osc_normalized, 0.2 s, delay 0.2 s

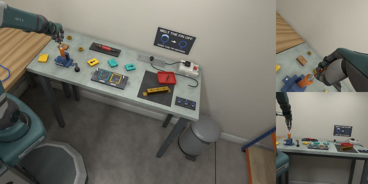R 494 230 169, 13 5 -99, 88 45 14, 0, tips 15 39 123, 24 54 125, 6 54 124. Base. Camera 23 -530 860, 55 27 -79, 59 -79 14

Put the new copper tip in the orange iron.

[0.000, 0.000, 0.000, 0.000, 0.000, 0.000, 1.00, -0.013, 0.000, 0.006, 0.000, 0.000, 0.000, 0.000, 0.000, 0.000, 0.000, 0.000, 0.000]
